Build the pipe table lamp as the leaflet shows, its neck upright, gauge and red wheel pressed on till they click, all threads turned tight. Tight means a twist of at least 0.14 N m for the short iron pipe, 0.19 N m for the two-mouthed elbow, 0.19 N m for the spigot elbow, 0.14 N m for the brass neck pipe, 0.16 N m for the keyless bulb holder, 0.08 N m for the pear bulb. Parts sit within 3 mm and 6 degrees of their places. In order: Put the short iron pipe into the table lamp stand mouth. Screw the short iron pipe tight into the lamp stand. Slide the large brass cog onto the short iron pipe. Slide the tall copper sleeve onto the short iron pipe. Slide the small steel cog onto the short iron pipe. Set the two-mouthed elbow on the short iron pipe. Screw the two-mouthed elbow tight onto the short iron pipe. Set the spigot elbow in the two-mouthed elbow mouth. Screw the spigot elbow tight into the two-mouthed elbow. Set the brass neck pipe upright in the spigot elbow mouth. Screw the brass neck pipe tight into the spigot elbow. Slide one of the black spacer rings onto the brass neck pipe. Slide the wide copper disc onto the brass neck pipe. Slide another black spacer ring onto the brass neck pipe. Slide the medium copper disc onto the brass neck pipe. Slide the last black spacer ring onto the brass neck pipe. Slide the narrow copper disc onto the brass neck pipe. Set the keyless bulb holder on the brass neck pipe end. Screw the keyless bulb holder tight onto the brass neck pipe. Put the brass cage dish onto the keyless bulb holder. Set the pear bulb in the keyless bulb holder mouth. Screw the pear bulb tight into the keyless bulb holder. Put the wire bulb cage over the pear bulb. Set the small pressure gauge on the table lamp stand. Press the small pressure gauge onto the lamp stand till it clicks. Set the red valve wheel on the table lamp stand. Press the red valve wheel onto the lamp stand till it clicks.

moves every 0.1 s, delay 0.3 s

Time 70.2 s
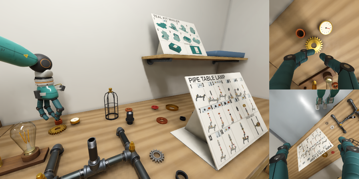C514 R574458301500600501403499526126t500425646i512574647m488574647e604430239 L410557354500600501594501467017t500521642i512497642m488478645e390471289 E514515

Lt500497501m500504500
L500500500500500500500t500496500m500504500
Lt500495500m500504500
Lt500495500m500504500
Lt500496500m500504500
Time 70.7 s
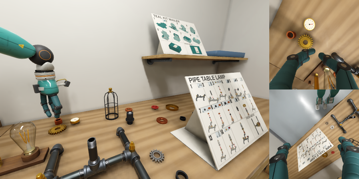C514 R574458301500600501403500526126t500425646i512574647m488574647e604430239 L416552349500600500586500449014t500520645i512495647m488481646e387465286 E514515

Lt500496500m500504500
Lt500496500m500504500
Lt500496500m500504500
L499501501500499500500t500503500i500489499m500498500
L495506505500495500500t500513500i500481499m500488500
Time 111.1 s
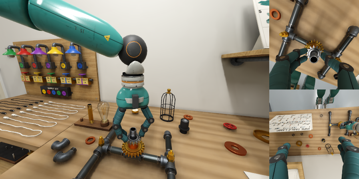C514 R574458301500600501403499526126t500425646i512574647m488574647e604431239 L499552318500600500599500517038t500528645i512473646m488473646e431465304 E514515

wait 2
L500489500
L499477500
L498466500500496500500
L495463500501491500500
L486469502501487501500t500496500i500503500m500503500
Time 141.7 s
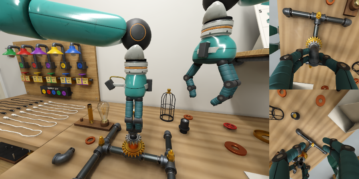C514 R549522319500600500548500412045t500468645i512531647m488531647e596464261 L501543318500600500519500598018t500518644i512482646m488483646e429474304 E514515

L500497498500518499500
L501497497500518499500
L501497497501517499500t500460471m500529484
L501497498501511499500
hold
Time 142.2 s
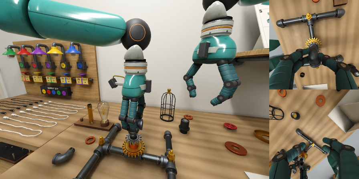C514 R549522319500600500548500412045t500468645i512531647m488531647e596464260 L501543318499600500548501588017t500517644i512482646m488485646e429474303 E514515

hold
Lt500466479i500533484m500524488
Lt500486494i500514495m500510496
Lt500501500i500499500m500499500
Lt500502500i500498500m500498500
Lt500502500i500497500m500497500
Lt500502500i500497500m500497500
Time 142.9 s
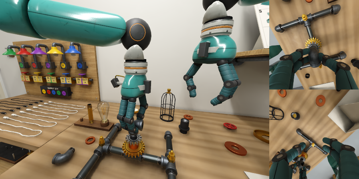C514 R549522319500600500548500412045t500468645i512531647m488531647e596464261 L501543317499600500558500581018t500518644i512482646m488484646e429474304 E514515

Lt500512500i500488500m500487500
Lt500516500m500487500
Lt500512500
Lt500504500m500495500
Lt500499501
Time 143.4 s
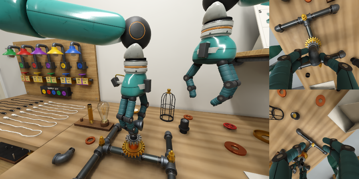C514 R549522319500600500548500412045t500468645i512531647m488531647e596464261 L501543317500600500559500581031t500524645i512475647m488478646e428473304 E514515

hold
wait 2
L500489500
L500479500
L499475500
L497479500500498500500t500496500i500504500m500504501
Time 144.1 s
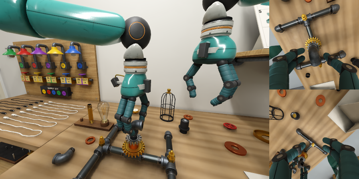C514 R549522319500600500548500412045t500468645i512531647m488531647e596464261 L501543317500600500559500581050t500534646i512467647m488468646e428473304 E514515

L489487500499494500500t500490498i500508498m500507499
L479497501500489500500t500497500i500503500m500503500e481493496
L466507503500480500500t500489497i500509498m500508498
L458513504500471500500t500503501i500499501m500499501
L452520503499463500500
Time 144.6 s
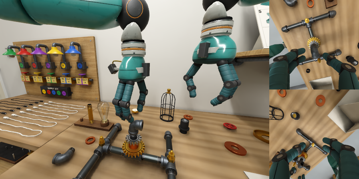C514 R549522319500600500548500412045t500468645i512531647m488531647e596464261 L499533317500600500556500583042t500530645i512470646m488470647e426468303 E514515

L451522504500458500500i500496501
L451524504500456500500m500498500
L452527504500455500500e465504483
L454529504499456500500
L456530504500459500500
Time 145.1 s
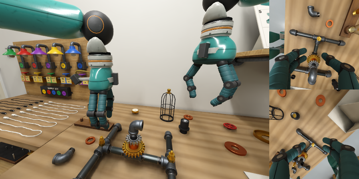C514 R549522319500600500548500412045t500468645i512531647m488531647e596464261 L477541319500600500502500600040t500529646i512472647m488472647e406470297 E514515

L462527504500467500500
L469524502500475500500
L477519502500483500500
L484513502500490501500
L492507501500496501500
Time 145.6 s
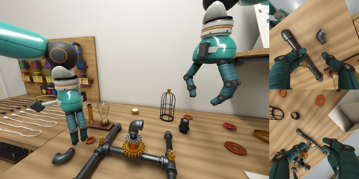C514 R549522319500600500548500412045t500468645i512531647m488531647e596464261 L452556321500600500432500573042t500530646i512471647m488471647e389473288 E514515

L497502500500499500500
hold
hold
L500502500500492500500
L499505499500485500500
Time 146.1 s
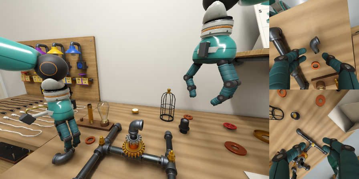C514 R549522319500600500548500412045t500468645i512531647m488531647e596464261 L445562322500600500420500560042t500530646i512471647m488471647e386475286 E514515

L498508499500484500500
L498511500500488500500
L499517500500493500500
L500521500
L501519500e505507503
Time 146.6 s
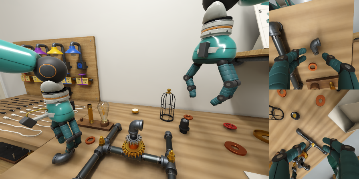C514 R549522319500600500548500412045t500468645i512531647m488531647e596464261 L444564321500600500411500546042t500530646i512471647m488471647e386476285 E514515

L500514500
L500507500
hold
hold
hold
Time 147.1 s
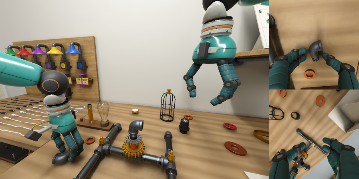C514 R549522319500600500548500412045t500468645i512531647m488531647e596464261 L444573322500600500408500540042t500530646i512471647m488471647e387481287 E514515

hold
L500501500
Lt500495500i500504500m500504500
L500501500500501500500i500505500m500505500
Lt500494500i500505500m500505500
Lt500494500i500505500m500505500
Lt500494500i500505500m500505500
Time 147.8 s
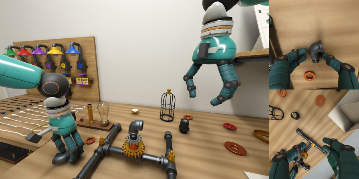C514 R549522319500600500548500412045t500468645i512531647m488531647e596464261 L444574322500600500409500540041t500529646i512472647m488471647e387481287 E514515

Lt500494500i500505500m500505500
Lt500494500i500505500m500505500
Lt500500499i500501500m500505500
Lm500505500
Lm500505500
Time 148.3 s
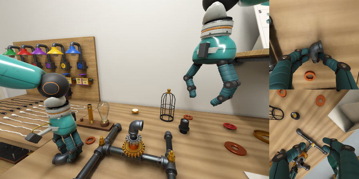C514 R549522319500600500548500412045t500468645i512531647m488531647e596464261 L444574322500600500409500541024t500520646i512479647m488479647e387481287 E514515

Lm500505500
Lt500497499i500504499m500502499
Lt500490497i500508497m500505497
Lt500489496i500508497m500506497
Lt500490497i500507498
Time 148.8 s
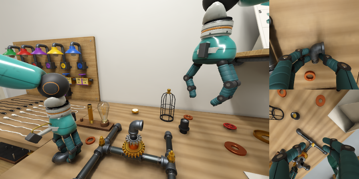C514 R549522319500600500548500412045t500468645i512531647m488531647e596464261 L444574322500600500409500541021t500521645i512480647m488485647e387481287 E514515

Lt500489496i500508497m500509497
Lt500487495i500510497m500511496
hold
hold
L500494500
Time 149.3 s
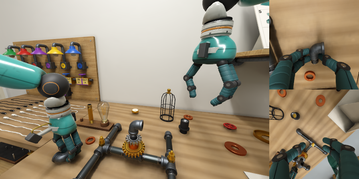C514 R549522319500600500548500412045t500468645i512531647m488531647e596464261 L444574322500600500409500541017t500518644i512482646m488485646e388481287 E514515

L500487500500499500500
L501479501500496500500
L502474502500493500500
L502474504500492500500t500485494i500512495m500512495
L502479504500492500500t500483493i500514495m500514495
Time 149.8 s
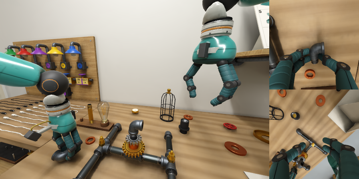C514 R549522319500600500548500412045t500468645i512531647m488531647e596464261 L444571322500600500409500541017t500518644i512483646m488486646e387480286 E514515

L501488503t500481492i500515494m500516494
hold
L500499500
hold
hold
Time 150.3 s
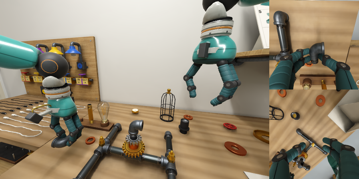C514 R549522319500600500548500412045t500468645i512531647m488531647e596464261 L445560323500600500404500529016t500518644i512483646m488486646e386475286 E514515

B500504495
B498510487
B497517477
B496523469
B496528462
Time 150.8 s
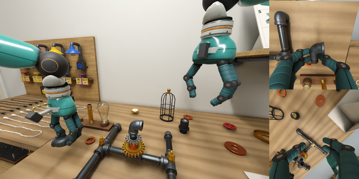C514 R549522319500600500548500412045t500468645i512531647m488531647e595464261 L445560323500600500404500529016t500517644i512483646m488486646e386475286 E514515

B495531457
B495533455
B495535453
B495534454
B495532456
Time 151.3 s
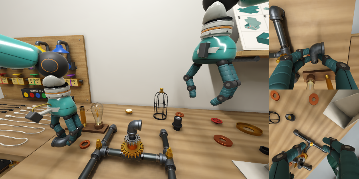C514 R549522319500600500548500412045t500468645i512531647m488531647e596464261 L445560323500600500404500529016t500517644i512483646m488486646e386475286 E514515

B496528462
L501500500 B497523468
B497517476
B498511485
B499504494
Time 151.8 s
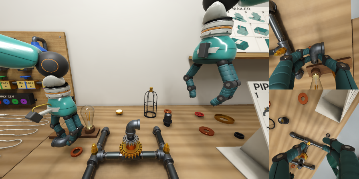C514 R549522319500600500548500412045t500468645i512531647m488531647e596464261 L445560323500600500404500529016t500517644i512483646m488486646e386475286 E514515

hold
hold
hold
hold
hold
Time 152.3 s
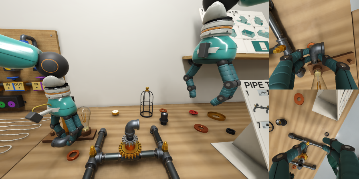C514 R549522319500600500548500412045t500468645i512531647m488531647e596464261 L445560323500600500404500529016t500517644i512483646m488486646e386475286 E514515

hold
hold
R492494494502496504500 L508493498500494499500
R484488487505491509500 L516485495501487497500
R479484482509485514500 L525477493501478494500
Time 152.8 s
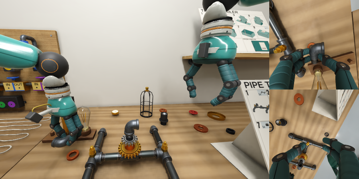C514 R549522319500600500548500412045t500468645i512531647m488531647e596464261 L445560323500600500404500529016t500517644i512483646m488486646e386475286 E514515

R476483480511481518500 L532472491501468491500
R475482480514479520500 L535470490499460489500
R475483481517478520500 L535471490497456487500
R476484481519479519500 L534471490495455486500e500492500
R477485481520480519500 L533472490494454485500e500491500
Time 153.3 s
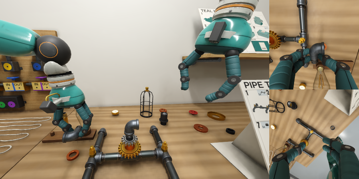C514 R539515312476596512565525428045t500468645i512531647m488531647e604465254 L457550320510599504401510490016t500517644i512483646m488486646e386473286 E514515

R476486482521482518500 L532472490492455484500e501493500
R475489485522484516500 L533472490489456483500
R472496492521486514500 L533471491487457483500
R471505499519488512500 L534471490486458483500
R474509503515492509500 L534472490486463485500
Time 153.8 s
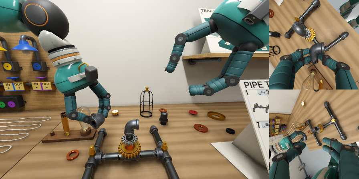C514 R524506302439574529568568472045t500468645i512531647m488531647e617474241 L476534315531595510447526419016t500517644i512483646m488486646e387469286 E514515

R481509505511495506500 L532474491488470487500
R490506503 L524480494491480491500
R497504501501499501500 L516486495494488494500
R500501500500500501500 L508492497497494497500
hold
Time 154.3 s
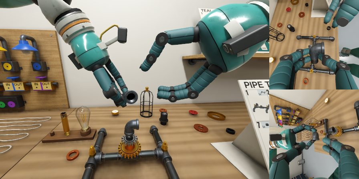C514 R511508302423553536558582505045t500468645i512531647m488531647e617488239 L494519310547587515514509402016t500517644i512483646m488486646e392468290 E514515

L500500500
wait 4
R500501501 L500501500
hold
hold
hold
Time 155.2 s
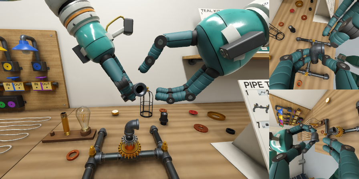C514 R511508302422552536557582505045t500468645i512531647m488531647e617489239 L497517309549586516522505403016t500517644i512483646m488486646e394467291 E514515

R496503506500502499500
R491507512499503499500
R487509513499503499500
R486510511
R486510508
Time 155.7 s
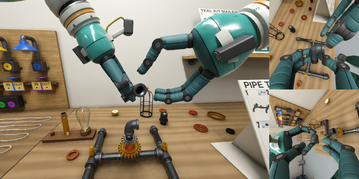C514 R510509304423552537558582504045t500468645i512531647m488531647e616490240 L497517309549586516522505403016t500517644i512483646m488486646e394467291 E514515

R487508506
R492505503
hold
R500500500
hold
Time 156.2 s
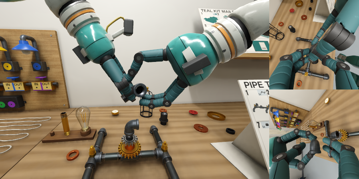C514 R503514309424553538558581502045t500468645i512531647m488531647e610493247 L497517309549586516522505403016t500517644i512483646m488486646e394467291 E514515

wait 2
R501500499t500504500i500496500m500496500
Rt500505500i500495500m500495500
Ri500495500m500495500
Rt500505500i500495500m500495500
Rt500505500i500495500m500495500
Ri500495500m500495500
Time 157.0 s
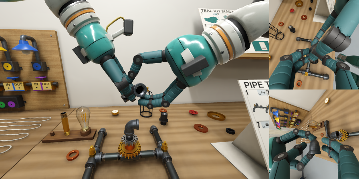C514 R503514309425553538558581502038t500472645i512527647m488527647e609493247 L497517309549586516522505403016t500517644i512483646m488486646e394467291 E514515

Rt500505500i500495500m500495500
Rt500504500i500495500m500495500
Rt500504500i500495500m500495500
Rt500505500i500495500m500495500
Rt500499500i500495500m500499500
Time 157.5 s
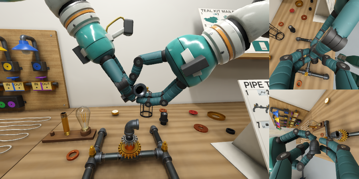C514 R503514309425553538558581502024t500479645i512520647m488520647e609493247 L497517309549586516522505403016t500517644i512483646m488486646e394467291 E514515

Rt500499500i500495500
Rt500507498i500496499m500494498
Rt500517494i500491496m500487496
Rt500521491i500487494m500485494
Rm500485494
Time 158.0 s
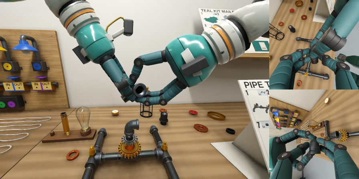C514 R503514309425553538558581502020t500479646i512515647m488518647e609493247 L497517309549586516522505403016t500517644i512483646m488486646e394467291 E514515

Rt500520491i500486494m500484494
hold
Rt500520491
Rt500521491i500485494m500483494
Rm500483493
R500499500500499500500t500522490m500482493 Lt500486495i500512496m500512495
Ri500484493 Lt500495499i500504499m500504499
Rt500523490 Lt500501500i500499500m500499500
Rt500523489i500483493m500481492 Lt500502500i500498500m500498500
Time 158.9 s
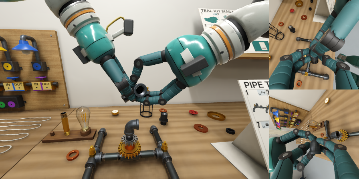C514 R503514309425553538558581502015t500483645i512514646m488516647e609493247 L497517309549586516522505403016t500517644i512483646m488486646e394467291 E514515

Lt500503499i500497500m500497500
Lt500503500i500496500m500496500
Lt500511500i500491500m500487500
Lt500509500i500492500
Lt500506500i500494500
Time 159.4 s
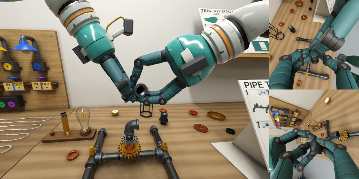C514 R503514309424553538558581502015t500483645i512514646m488516647e609493247 L497517309549586516522505403021t500521645i512481646m488484647e394467291 E514515

hold
hold
hold
R506507502492503503500 L495491498
R513514505482506506500 L489481497e490485491
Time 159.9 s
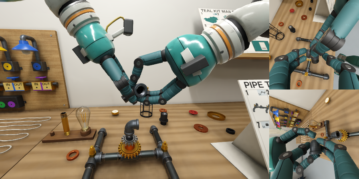C514 R503514309424553538558581502015t500483645i512514646m488516647e609493247 L497517309549586516522505403042t500530645i512472646m488471647e394467291 E514515

R517518507472510508500 L487477496
R518519508464513508500 L487478496501503501500
R518521509459515507500 L489482496506512504500
R518521509456516506500 L490484498511521507500t500502500i500498500m500498500
R517520509456517504500 L489488499513529510500
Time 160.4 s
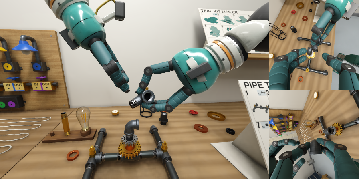C514 R508521311423557529549582470015t500483645i512514646m488516647e610495246 L493509307549586516522505403042t500530645i512471646m488471647e390463288 E514515

R516520510457518502500 L487492501515534512500i500498500
R511522512460517500500 L488502503516539513500
R505523512464515498500 L491512505517543514500
R500520511473511497500 L494516506516545514500e508504507
R499516509482508497500 L495516505515547513500
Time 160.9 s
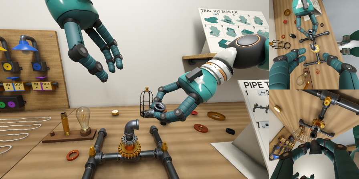C514 R518532316422563504522533408015t500483645i512514646m488516647e605496250 L486503307542590513472527408045t500532645i512470646m488469647e388459286 E514515

R499509505491505498500 L495515505514548513500
L495516505512548513500
L496515505511549512500
L496516505510550512500
L495516506508550511500e511504508
